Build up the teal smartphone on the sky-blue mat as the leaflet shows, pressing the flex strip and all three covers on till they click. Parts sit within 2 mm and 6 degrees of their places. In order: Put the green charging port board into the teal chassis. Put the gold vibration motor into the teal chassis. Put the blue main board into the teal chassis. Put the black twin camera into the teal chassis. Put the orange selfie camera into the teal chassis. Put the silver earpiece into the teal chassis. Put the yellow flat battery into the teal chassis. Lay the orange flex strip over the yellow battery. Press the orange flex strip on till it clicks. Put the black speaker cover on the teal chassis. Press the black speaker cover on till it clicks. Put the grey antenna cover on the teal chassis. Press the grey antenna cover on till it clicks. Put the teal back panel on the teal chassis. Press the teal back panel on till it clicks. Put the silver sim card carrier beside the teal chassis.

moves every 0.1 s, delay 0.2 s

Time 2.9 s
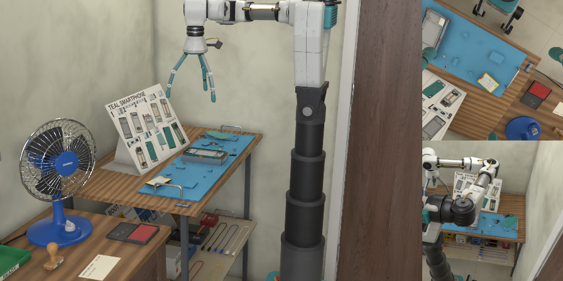C519 R485617717500600500466500406175t500404700i583548700m417548700e515554803

R501499498
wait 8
R501499500500501500500
R502499503500508500500t500506500i495497500m505497500
R503499507500514500500t500512500i490494500m510494500
R503499507500513500500t500512500i490494500m510494500
Rt500511500i491495500m509495500
Rt500511500i490495500m510495500
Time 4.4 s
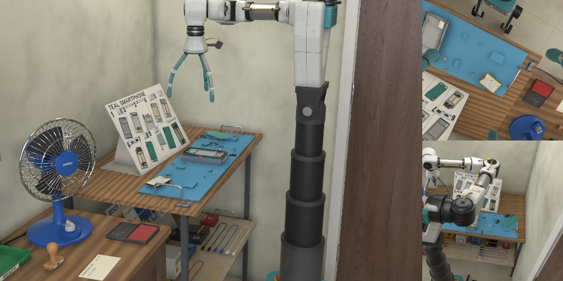C519 R486617718500600500459500409166t500411700i577544700m423544700e515554804

Rt500511500i491495500m509495500
R500499498t500511500i491495500m509495500
Rt500511500i491494500m509494500
Rt500511500i491494500m509494500
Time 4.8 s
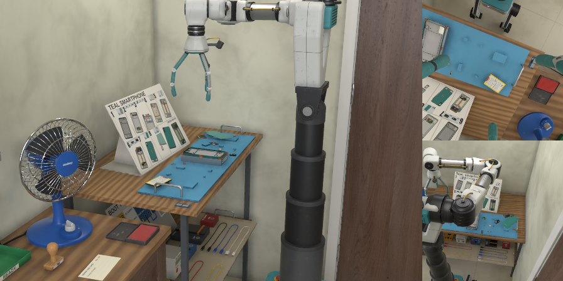C519 R486617719500600499453500412136t500426700i564537700m436537700e516554805

Rt500511500i490494500m510494500
R501498497t500511500i490495500m510495500
Rt500511500i490495500m510495500
Rt500512500i490494500m510494500
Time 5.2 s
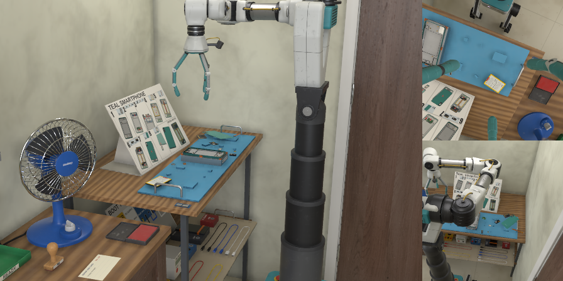C519 R486617719500600500453500412108t500441700i553530700m447530700e516554805

Rt500512493i490494498m510494498
Rt500512482i490494488m510494488
Rt500512471i490494478m510494478
Rt500511477i490494472m510494472
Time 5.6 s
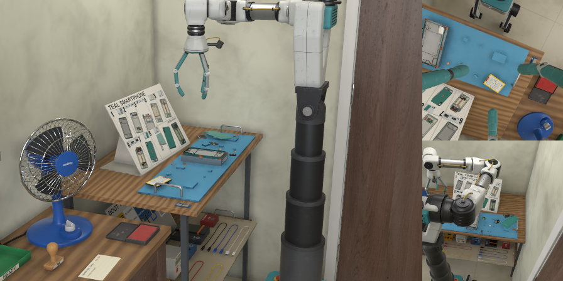C519 R486616719500600500453500412077t500457698i540523699m460523699e516554805

Rt500511487i491495480m509495480
Rt500510497i492495491m508495491 B499508494
Rt500506499i492496498m508496498 B498523484
Rt500505500i495497500m505497500 B497539475
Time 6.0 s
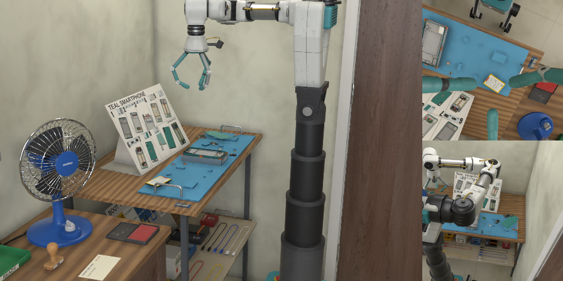C519 R486616719500600500453500412043t500473668i524514669m476514669e516554805

Rt500505500i495497500m505497500 B497548470
Rt500502499i499499499m501499499 B497548469
Rt500504498i495497498m505497498 B497539474
Rt500501500i499500500m501500500 B498523484
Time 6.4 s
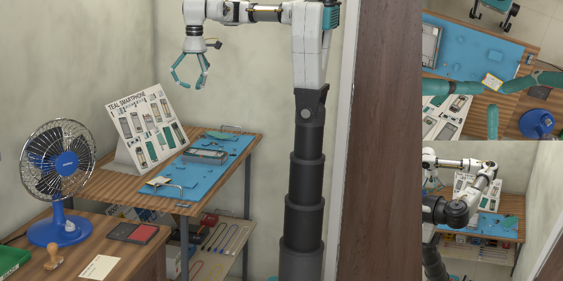C519 R484616713500600499447499415026t500482668i517510668m483510668e517554793

Rt500504499i496498499m504498499
Rt500499501i500500501m500500501
hold
hold
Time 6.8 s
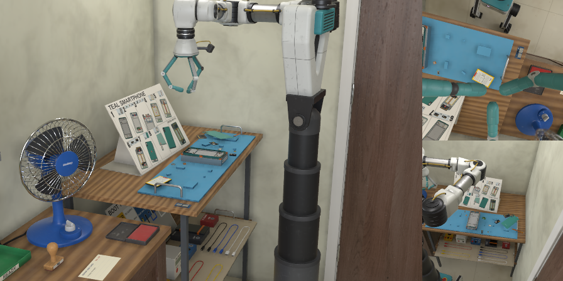C519 R478616702501600501443501418019t500485667i514508667m486508667e520554788

hold
hold
hold
R499500494501500500500
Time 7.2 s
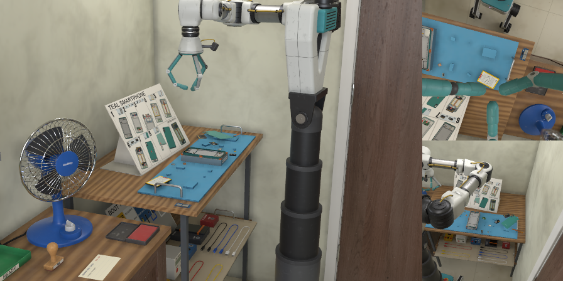C519 R481616709500600499443499418019t500484667i513508667m487508667e521554789

hold
hold
hold
hold
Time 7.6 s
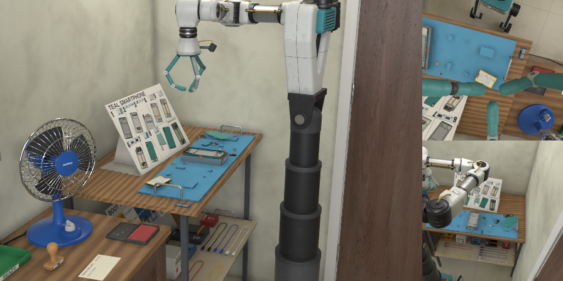C519 R480616706500600500443500418019t500484667i513508667m487508667e520554788

hold
R502494503
R505489510500501500500
R510485523500503500500
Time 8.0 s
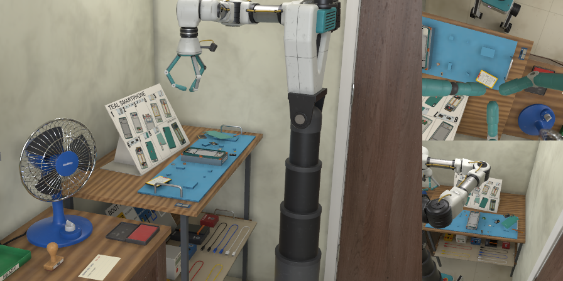C519 R480616707500600500443500418019t500484667i513508667m487508667e520554788

R515485535500504500500
R520489549500506500500
R524494559500507500500
R527497565501507500500
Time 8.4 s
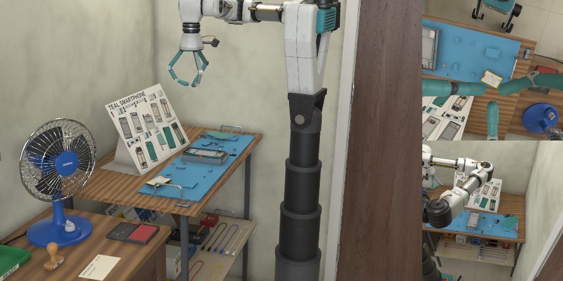C519 R483613713500600500441500419019t500484667i513508667m487508667e525552794

R528498568501507499500
R528499568501507499500
R528499568501507499500
R528499568501507500500
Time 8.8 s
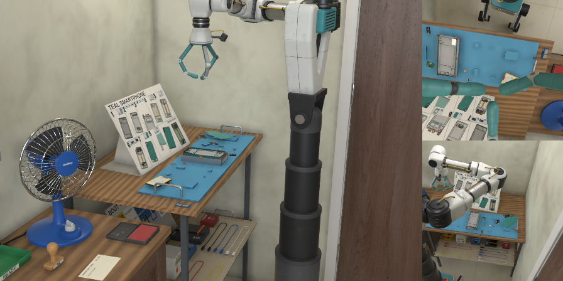C519 R491611734499600500435499424019t500484667i513508667m487508667e542552809

R528499567501507500500e572498526
R525499560500507499500e564497519
R521499551500506499500
R515499537501505499500
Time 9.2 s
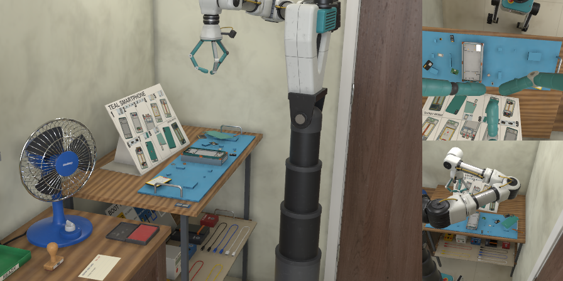C519 R499611758499600500429499430019t500484667i513508667m487508667e565553820

R511499525501503500500
R506498513
hold
R501499500
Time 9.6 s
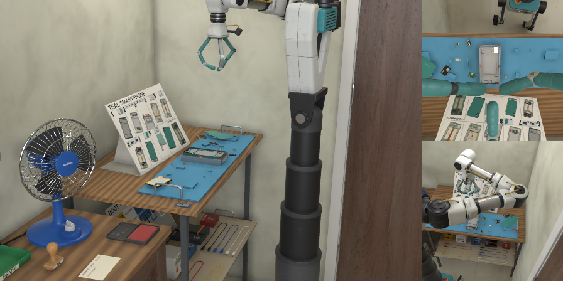C519 R505611773500600500425500434019t500484667i513508667m487508667e580552824

hold
hold
hold
R499499500500503500500i499500500m501500500
R498502502500507500500t500503498i496498498m504498498
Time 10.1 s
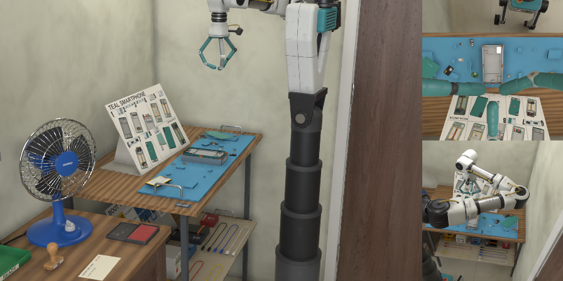C519 R506611775500600500425500434019t500484667i513508667m487508667e581552824

R496509505500513500500t500502500i498499500m502499500
R494518509500519500500t500501500i499499500m501499500
R491532513500525500500t500503499i496498499m504498499
R489544516500530500500t500500501i500499500m500499500
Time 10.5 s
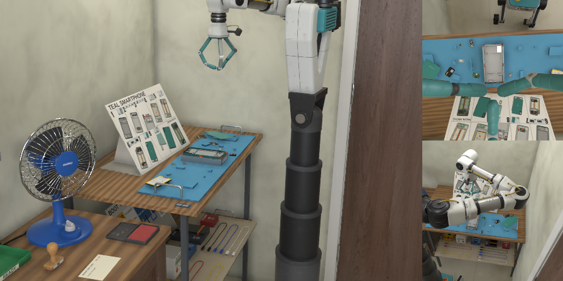C519 R505612776500600500420500440014t500486666i511507666m489507666e581552824

R489555517501533500500t500503499i497498499m503498499
R488560518501534500500t500500501i502501501m498501501e502523498
R488563519501535500500e503523498
R488564519501535500500
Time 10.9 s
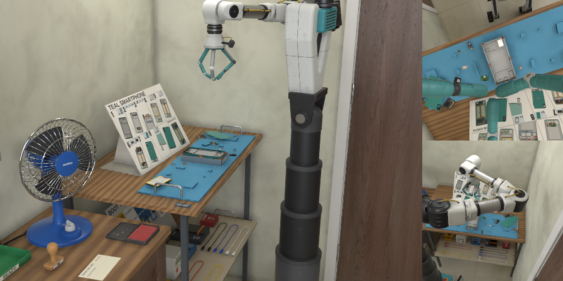C519 R502626781501600500405500468011t500487667i509505666m491505666e582558824

R488565519501535501500i501501501m499501501
R488565519501534501500
R488565519501534501500
R488565519501534501500
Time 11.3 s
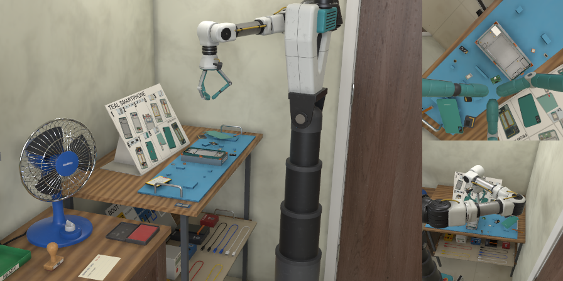C519 R497647788501600500400501508013t500487667i511506667m489506667e580567822

R488565519500534501500e492527491
R489565519501534501500e491527490
R489564518501533501500e489529488
R490563516501531501500e488529487
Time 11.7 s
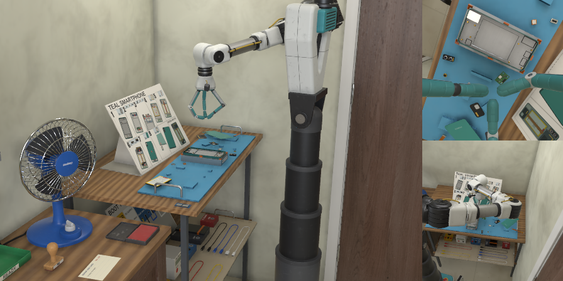C519 R493669794501600499411502546013t500487667i511507668m489507668e578576820

R492557513501526501500
R494548509501519501500
R496535505501512501500
R498523502
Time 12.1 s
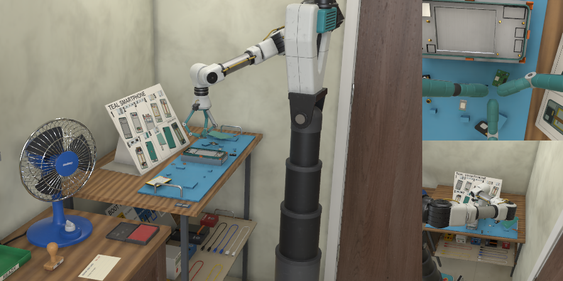C519 R489691800501600499433502574013t500487667i511507668m489507668e573586815

R500512500
R501505499
hold
hold
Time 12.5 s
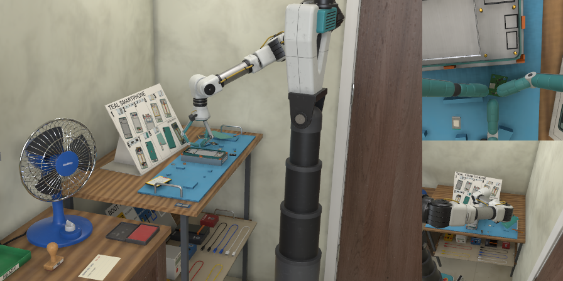C519 R488701802501600500441501581013t500487667i511507668m489507668e571591812

hold
R500500499500502500500
R500501499499506501500
R500503498498509501500
R501504498498510501500
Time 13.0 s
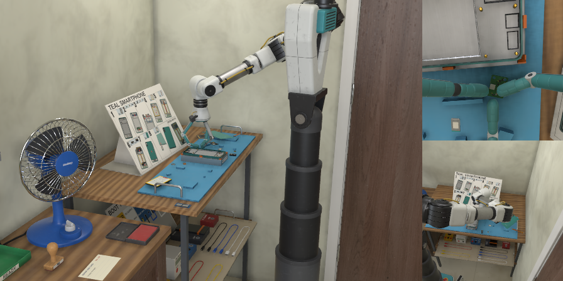C519 R488701802501600500442500581013t500487667i511507668m489507668e571591812

R501505499498511500500
R501505499499511501500
R500505498499509501500
R500505498
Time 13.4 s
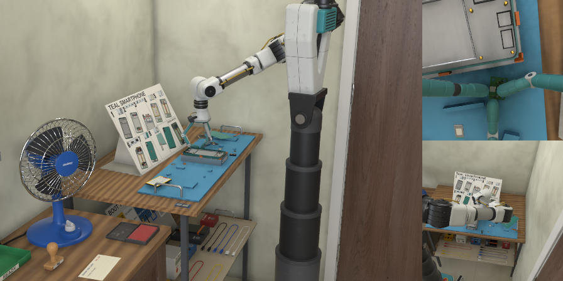C519 R488703802500600498451502587013t500487667i511507668m489507668e572592812

R500504498
R501505499500501500500
R501505499
R501505499
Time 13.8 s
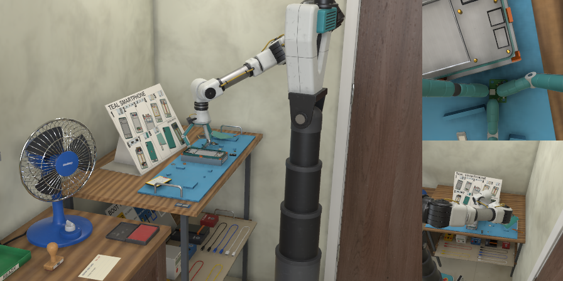C519 R488705802499600497458503591013t500487667i511507668m489507668e572594811

hold
R500502498
Rt500502500i498499500m502499500
Rt500504500i496498500m504498500
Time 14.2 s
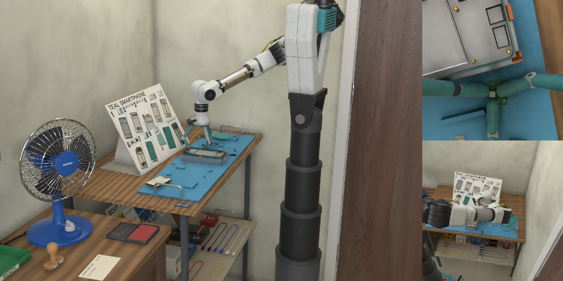C519 R488707802499600497458503591013t500487667i511506667m489506667e572595811

R500499499t500505501i497498501
Rt500499500i497498501m504498501
Rt500500499i500499500m500499500
Rt500502498i498499498m502498498
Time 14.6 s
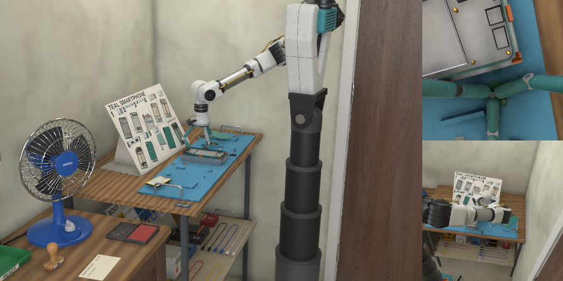C519 R488707802499600497458502591007t500490667i508505667m492505667e572595811

Rm502499498
R501499498
Rt500504498i496498498m504498498
Rt500503499
Rt500503499
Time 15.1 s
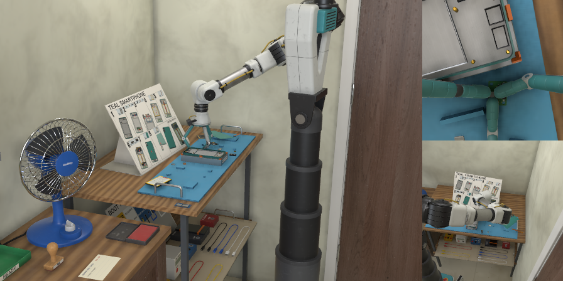C519 R488707802499600497458503591005t500491666i508505667m492504666e572595811

Rt500503499i495497497m505497498
hold
Rm505497497
Ri494496497
Rt500504498
Ri493496496m506496496
R500495499
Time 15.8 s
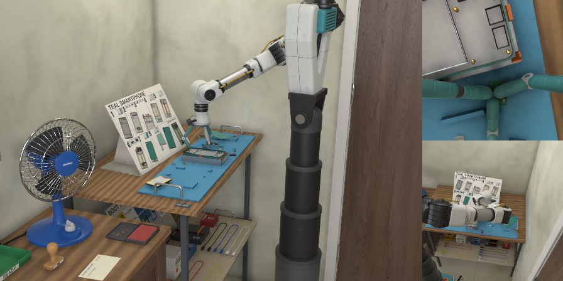C519 R488707802499600496458503591005t500492666i508505667m492504667e572595811

R501490499t500503499i495497497m505497498
R502480496
R506470492500498499500
R512468483499496498500m505497497
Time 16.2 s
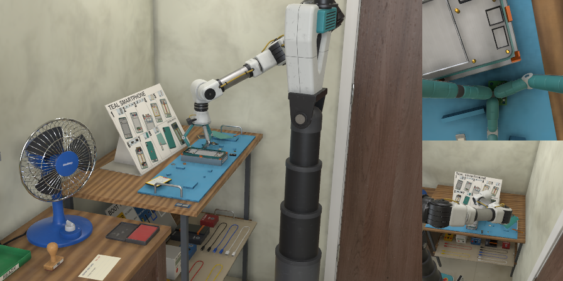C519 R488705802499600496458503591005t500492666i508504667m492504667e572594811

R519473474499493497500
R528482462498490495500
R535490453497487494500e510496504
R538496449496486493500e508499502
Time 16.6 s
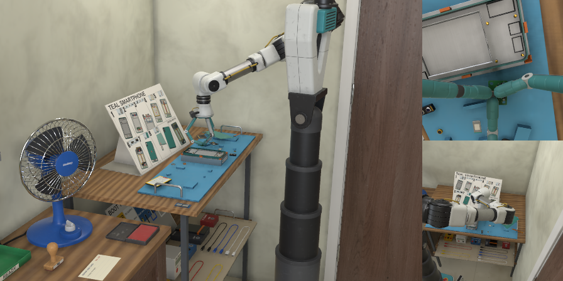C519 R492696796501600496453504588005t500492666i508504667m493504667e575591814

R537498450496486493500e506500501
R531499458497489494500
R524499467497491496500
R515501479498494497500
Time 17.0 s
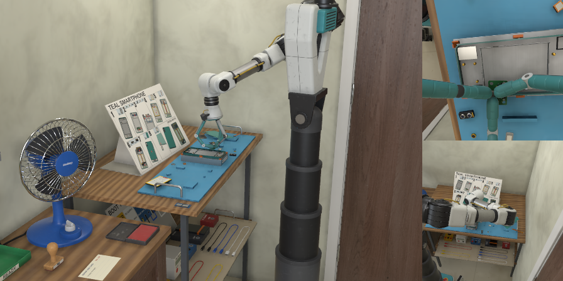C519 R505695780509599493441511580005t500492666i508504667m493504667e579590815

R508503488
R504503494
hold
hold
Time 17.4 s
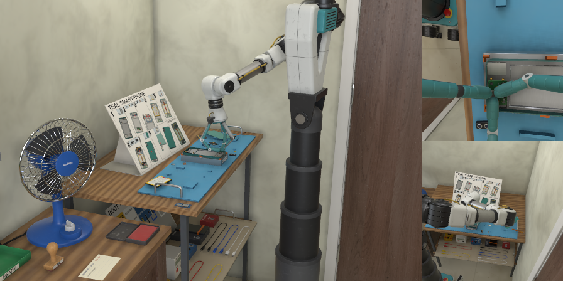C519 R510695773513599492436514576005t500492666i508504667m493504667e579591814

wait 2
R500500499
R500501499500500499500
R500503499
R500504498500500498500
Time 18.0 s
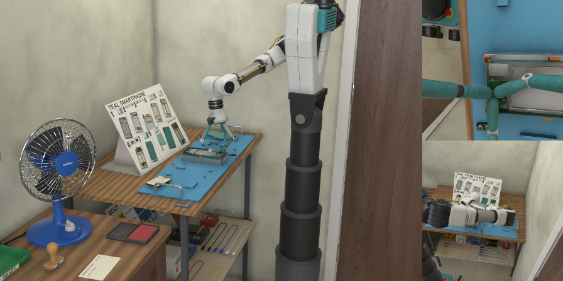C519 R510696773513599492436515575005t500492666i508504667m493504667e579591814

R501504499
R501504499
R501504499
hold
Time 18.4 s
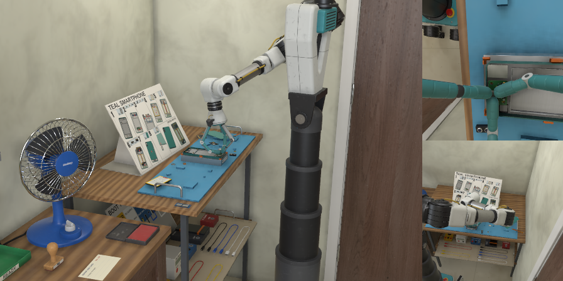C519 R510698773515599491436516575005t500492666i508504667m493504667e578592813

hold
hold
R500499498
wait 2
Rt500502499i497499498m502498498
Rt500499500i499500500m501500500
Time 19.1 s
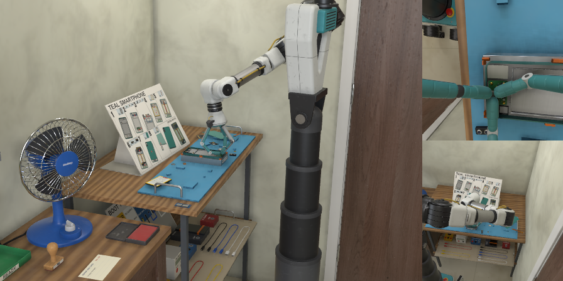C519 R511699773515599491436516575005t500492666i508504667m493504667e578593813

Ri501500500m499500500
Rt500498500i502501500m498501500
Rt500498500i503501500
Rt500498500
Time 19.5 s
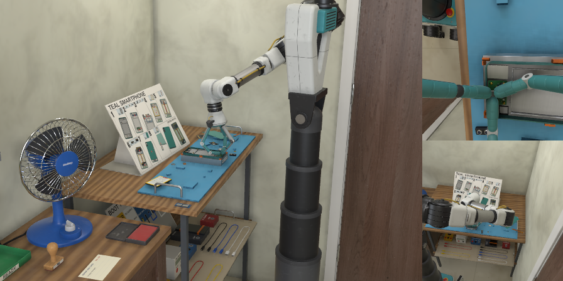C519 R511699773515599491436516575005t500491666i508504667m492504667e578593813

R500496498m499501500
R500491498i503501501
R500487498
R500488499
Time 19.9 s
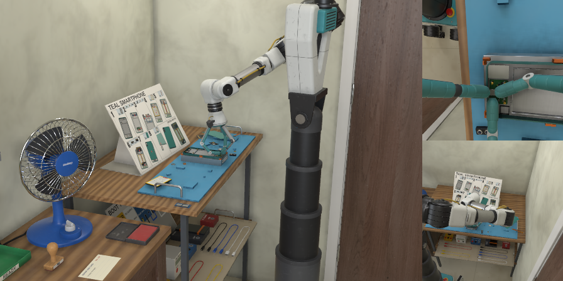C519 R511698773515599491436516575009t500489666i509505667m490506667e578593813

R501491500t500499501
hold
Rt500499501m499500500
hold
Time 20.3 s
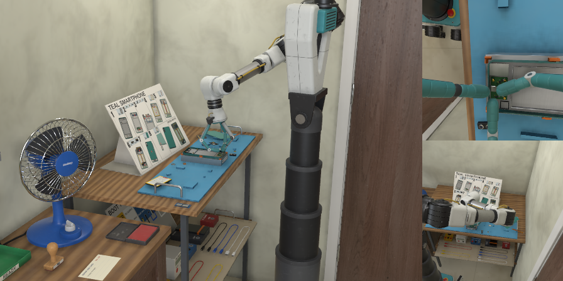C519 R510695773515599491436516575011t500489666i511506667m490506667e578591814

hold
R502498503501502500500t500498500i500501500m499501500
R505498508502505501500
R511498519504511502500
R516499529505517503500
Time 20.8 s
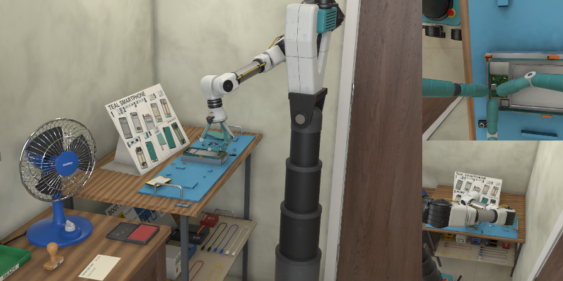C519 R511695774515599492437516576013t500487667i511506667m489506667e578591814

R522499541506523504500e539485511
R526499549506527506500e545481511
R528500552506528506500
R527501549506528506500
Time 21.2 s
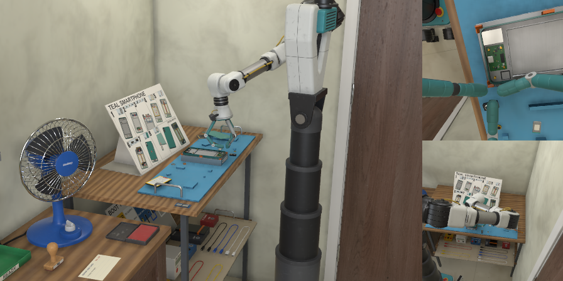C519 R516695787509600495457508590014t500486667i511507667m488507667e590587818

R521508541505523506500
R516514530504518504500
R510517518502511503500
R505515508
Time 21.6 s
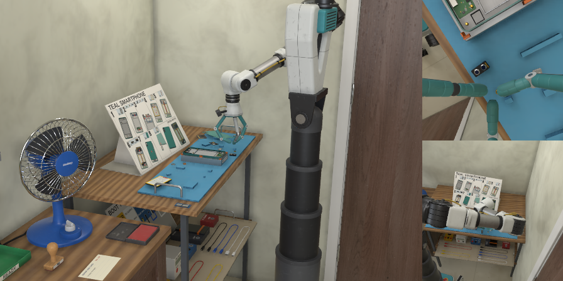C519 R523696801502600499481501598014t500486667i511507667m488507667e601583819

R502510502
hold
hold
hold
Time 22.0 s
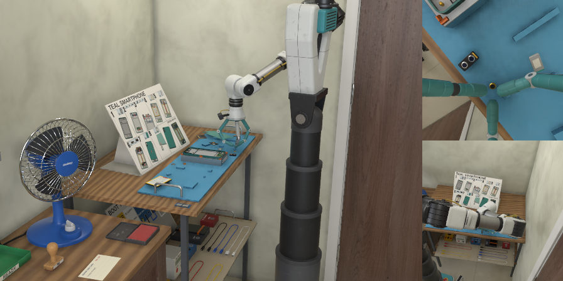C519 R525701805500600500488500599014t500486667i511507667m488507667e603584819

hold
R501500499
R500502499
R500504499500499500500
R500505499
R501505499501498500500
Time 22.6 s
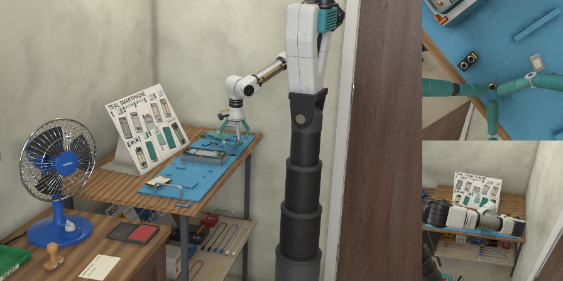C519 R525702805500600500488500599014t500486667i511507667m488507667e603585818

R501505499
R501505499
R501505499
R500505498
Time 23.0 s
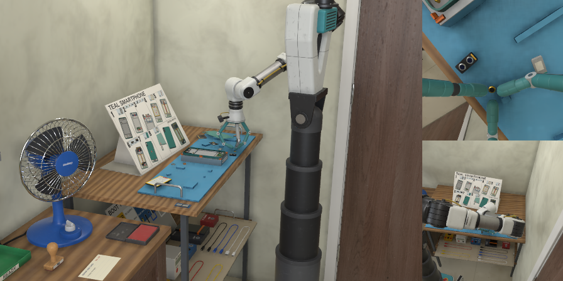C519 R525704805500600500486500599014t500486667i511507667m488507667e603586818

R500505498
R500505498
R500505499
R500503499
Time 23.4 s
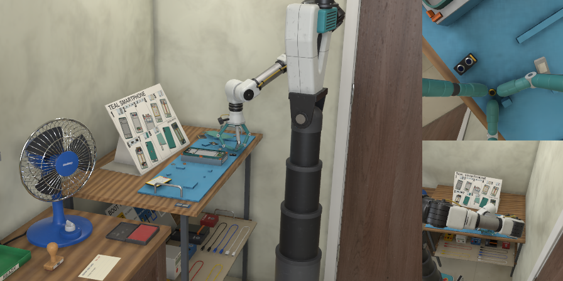C519 R525706805500600500486500599014t500486667i511507667m488507667e602587818

R500502499t500500501
R500499499t500500502
Ri501500501m500500501
hold
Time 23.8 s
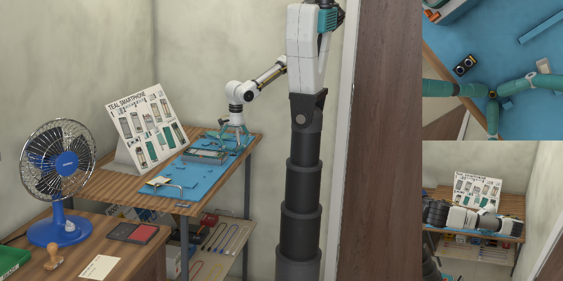C519 R525707805500600500486500599014t500487666i511507667m488507667e602587817

Rt500499502
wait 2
Rt500505501i495497500m505497500
Rt500505500
R500500500500500500500t500505500i495497500m505497500
Rt500502500i499500500m501500500
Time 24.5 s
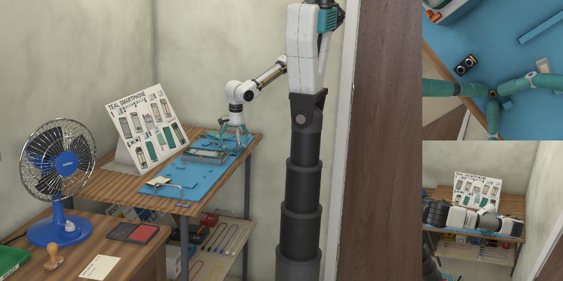C519 R525707804500600500486500599012t500488668i511506668m489506668e602587818

Rt500503498i496498497m504498497
Rt500504497i495497496m506497496
Rm505497497
hold
